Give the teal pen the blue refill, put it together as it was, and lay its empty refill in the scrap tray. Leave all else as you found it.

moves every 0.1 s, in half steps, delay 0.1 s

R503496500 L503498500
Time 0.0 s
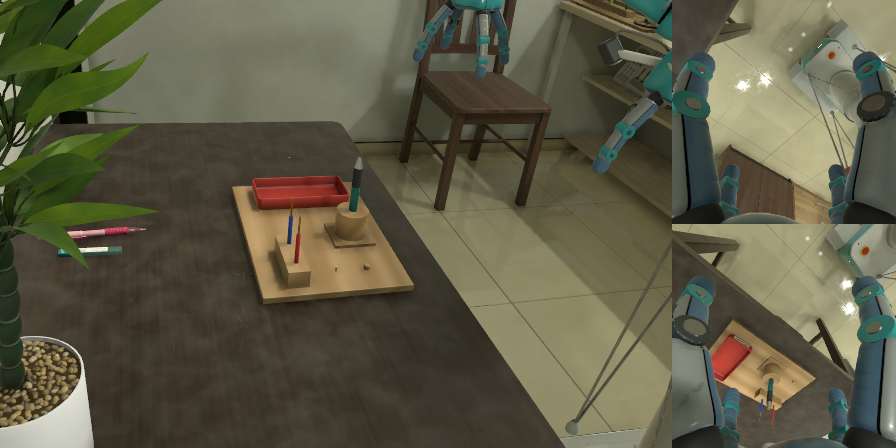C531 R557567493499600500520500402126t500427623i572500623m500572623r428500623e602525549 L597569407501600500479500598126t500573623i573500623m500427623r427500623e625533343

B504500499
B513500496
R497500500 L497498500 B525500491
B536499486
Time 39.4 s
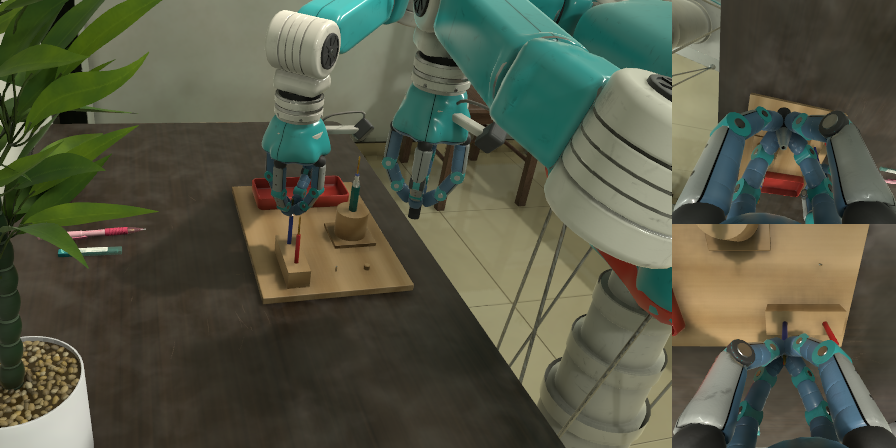C531 R496605431500600500450500413003t500492623i508500624m500508624r492500624e535543492 L531584404500600500473500404007t500510622i511500622m500490623r490500623e550538334

R501470499t500497499i504500499m500504499r496500499 Lt499488493i482502489m498518489r518502489
R501456499t500496500i504500500m500504500r496500500 Lt499488493i482502489m498518489r518502490
R513442510i503500500m500503500 Lt499488493i482502489m498518489r518502490
R533426526 Lt499488493i482502489m498518489r518502489
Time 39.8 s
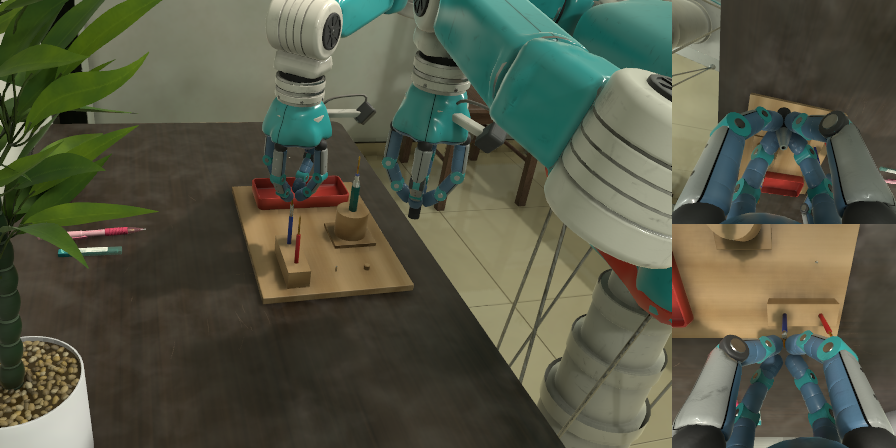C531 R496598431500600500450500413010t500488623i512500623m500512623r489500623e535540492 L531584404500600500473500404007t500511622i511500622m500490623r490500623e550538334

R557424545 Lt499488493i482502489m498518489r518502489
R579440562i501500500r499500500e511446595 Lt499488493i482502489m498518489r518502489
R584464567 Lt499488493i482502489m497518489r518502489
R571486557 Lt499488493i482502489m497518489r518502489
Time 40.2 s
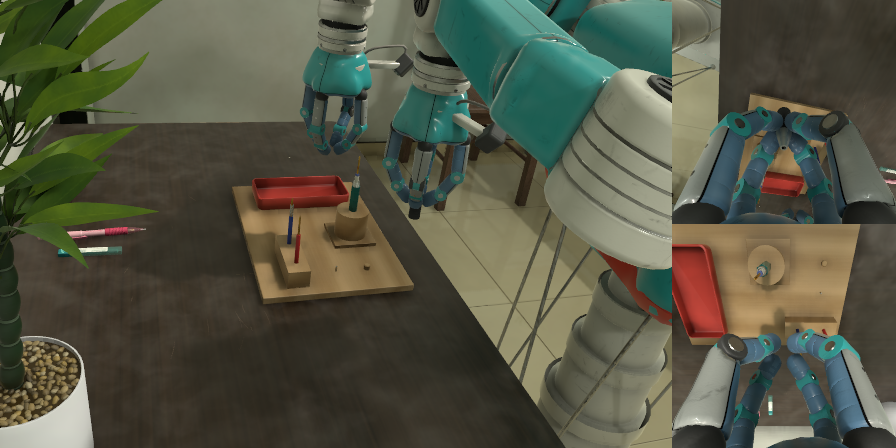C531 R509584442499600500450500413012t500487623i513500623m500513623r487500623e536530506 L531584404500600500473500404007t500511622i511500622m500490623r490500623e550538334

R550500538 Lt499488493i482502489m497518489r518502489
R528508520 Lt499488493i482502489m497518489r518502489
R513506507 Lt499488493i482502489m497518489r518502489
Lt499488493i483502489m497518489r518502489
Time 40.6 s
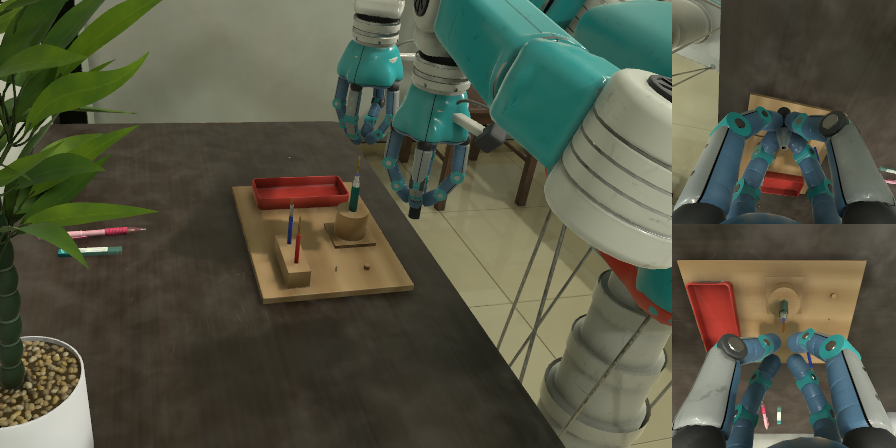C531 R518585449500600500450500413012t500487623i513500623m500513623r487500623e538527518 L531584404500600500473500404007t500511622i511500622m500490623r490500623e550538334

Lt499488493i483502489m497518489r519502489
Lt499488493i483502489m497518489r519502489
Lt499488493i483502489m497518489r519502488
R501510501 Lt499488493i483502489m497518489r519502488
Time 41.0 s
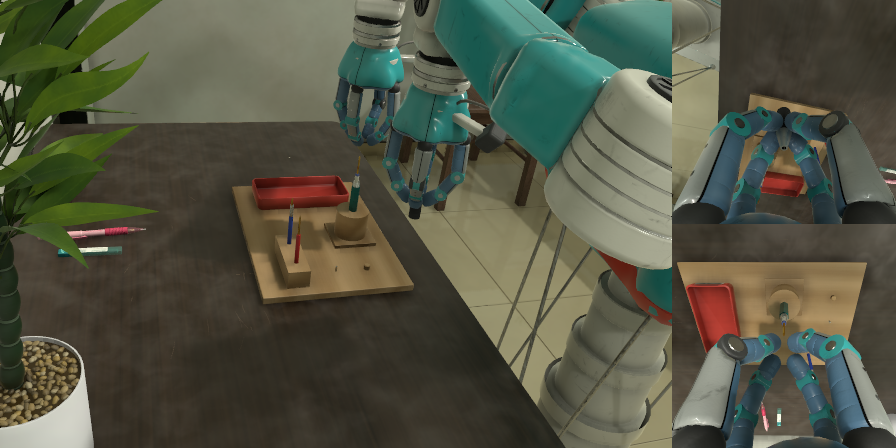C531 R518585449500600500450500413012t500487623i513500623m500513623r487500623e538527518 L531584404500600500473500404007t500511622i511500622m500490623r490500623e550538334

R501532501 Lt499488493i483502489m497518489r519502488
R503552500 Lt499488493i483502490m497518489r519502489
R503560500 Lt499488493i483502490m497518489r519502489
R503552500e494520497 Lt499488493i483502490m497518489r519502489
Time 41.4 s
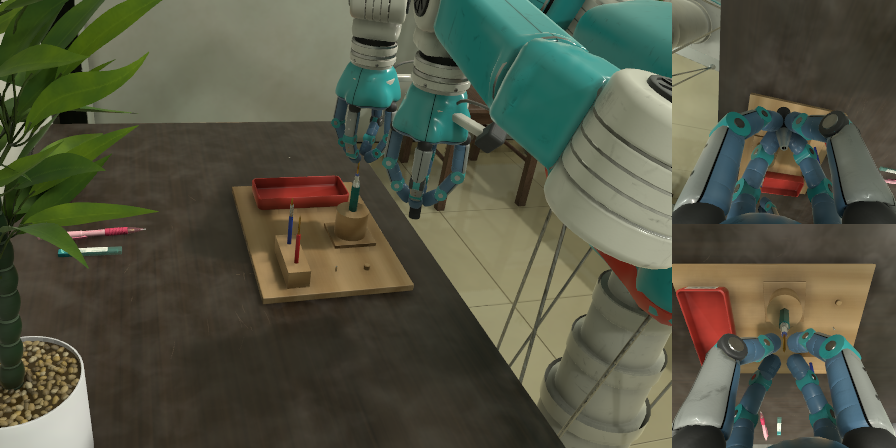C531 R518594449500600500450500413012t500487623i513500623m500513623r487500623e537531519 L531584404500600500473500404007t500510622i511500622m500490623r490500623e550538334

R501530501e497510497 Lt499488493i483502490m497518489r519502488
R501512501 Lt499488493i483502490m497518489r519502488
Lt499488493i483502490m497518489r519502488
Lt499488493i483502490m497518489r519502488
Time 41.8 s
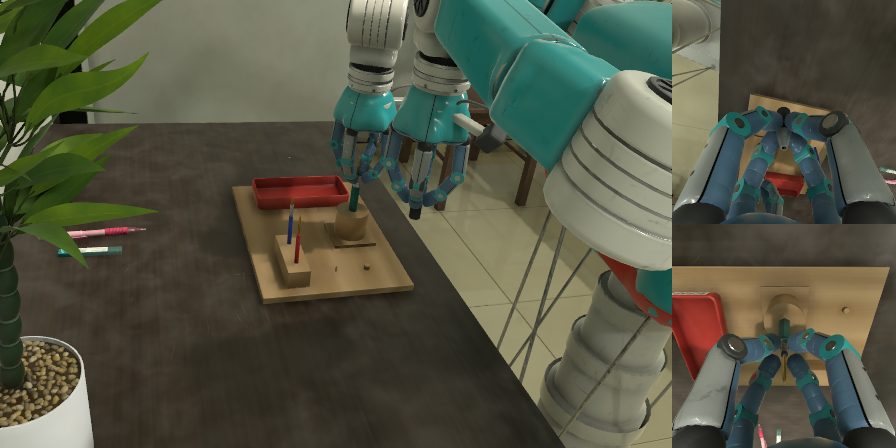C531 R518600449500600500450500413012t500487623i513500623m500513623r487500623e536534518 L531584404500600500473500404007t500511622i511500622m500490623r490500623e550538334

R501498499 Lt499488493i483502490m497518489r519502488
Lt499488493i483502490m497518489r519502488
Rt500505500i495500500m500495500r505500500 Lt499488493i483502490m497518489r519502488
Lt499488493i483502490m497518489r519502488
Rt500505500i495500500m500494500r505500500 Lt499488493i483502490m497518489r519502488
Rt500505500i494500500m500494500r506500500 Lt499488493i483502490m497518489r519502488
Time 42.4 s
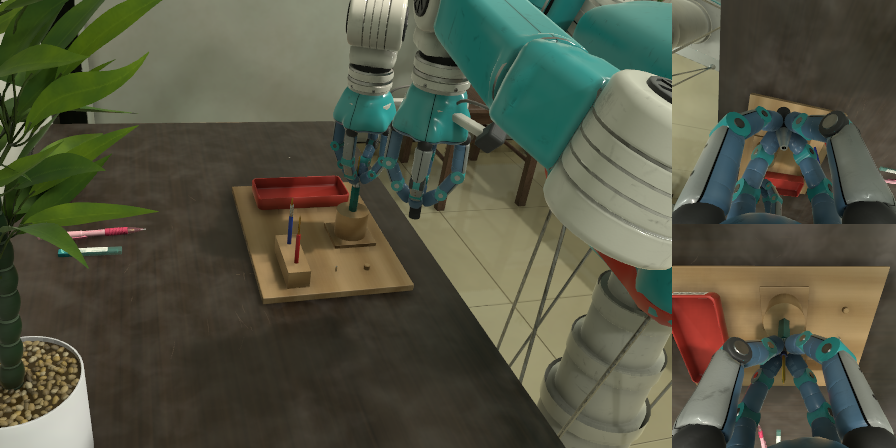C531 R518600449500600500450500413005t500491623i510500623m500510624r490500624e536534518 L531584404500600500473500404007t500511622i511500622m500490623r490500623e550538334

Rt500505500i495500500r506500500 Lt499488493i483502490m497518489r519502488
Rt500500499i494500499m500499499r503500499 Lt499488493i483502490m497518489r519502488
Rt500504497i494500496m500492495r506500496 Lt499488493i483502490m497518489r519502488
Rr507500495 Lt499488493i483502490m497518489r519502488
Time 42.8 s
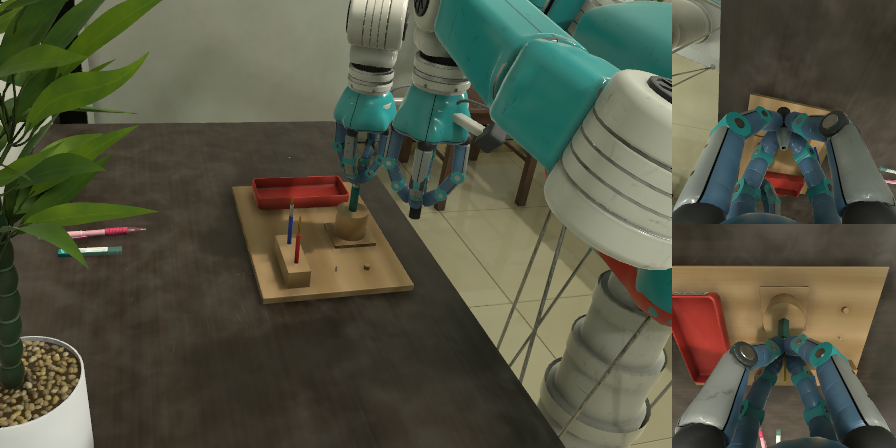C531 R518600449500600500450500413003t500492624i508500625m500509625r492500625e536534518 L531584404500600500473500404007t500511622i511500622m500490623r490500623e550538334

R501490501 Lt499488493i483502490m497518489r519502488
R503476500m500493497r506500497 Lt499488493i483502490m497518489r519502488
R503460500 Lt499488493i483502490m497518489r519502488
R500446500 Lt499488493i483502490m497518489r519502488
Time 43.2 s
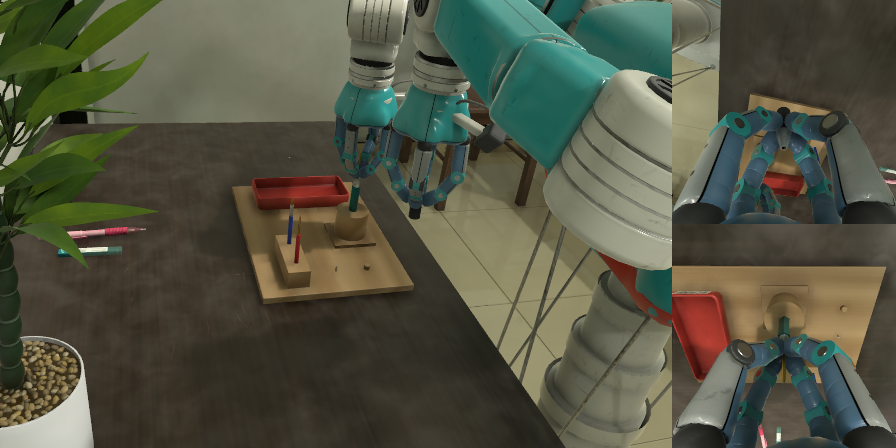C531 R519597449500600500450500413002t500492623i508500623m500508624r492500624e536533518 L531584404500600500473500404007t500511622i511500622m500490623r490500623e550538334

R500438500 Lt499488493i483502490m497518489r519502488
R503434500 Lt499488493i483502490m497518489r519502488
R488446517498500507500 Lt499488493i483502490m497518489r519502488
R462472547497500517500 Lt499488493i483502490m497518489r519502488
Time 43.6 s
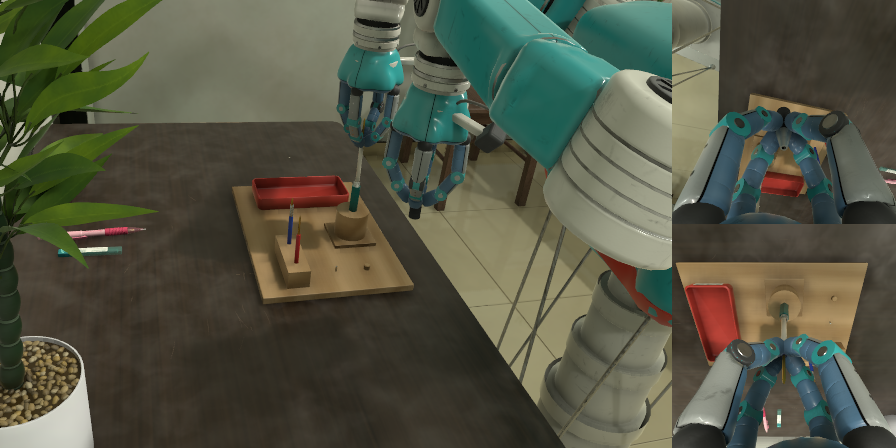C531 R518585449500600500450500413002t500492623i508500623m500508624r492500624e538528519 L531584404500600500473500404007t500511622i511500622m500490623r490500623e550538334

R443502571494500525500e520498570 Lt499488493i483502490m497518489r519502488
R435528582492500527500e521512577 Lt499488493i483502490m497518489r519502488
R436546578492500527500 Lt499488493i483502490m497518489r519502488
R443562571494500528500 Lt499488493i483502490m497518489r519502488
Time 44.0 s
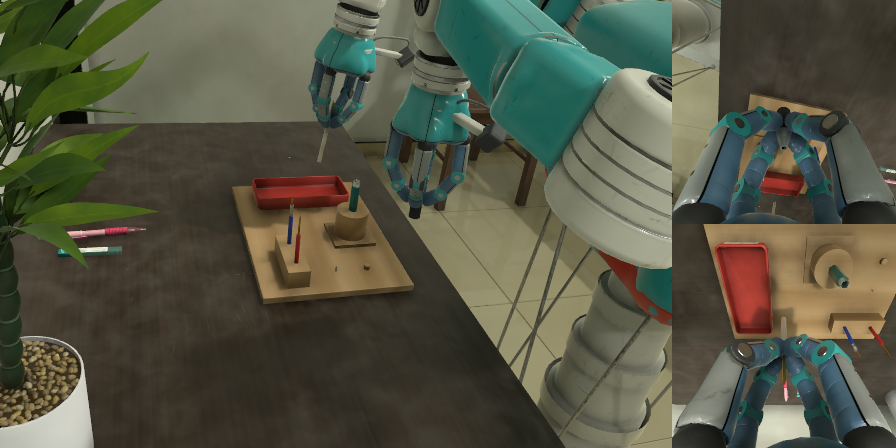C531 R505587464482598495451487414002t500492623i508500623m500508624r492500624e542527531 L531583404500600500473500404007t500511622i511500622m500490623r490500623e550538334

R456566556494500528500 Lt499488493i483502490m497518489r519502488
R477558533494500528500 Lt499488493i483502490m497518489r519502488
R491542517494500528500 Lt499488493i483502490m497518489r519502488
R500524506492500527500 Lt499488493i483502490m497518489r519502487
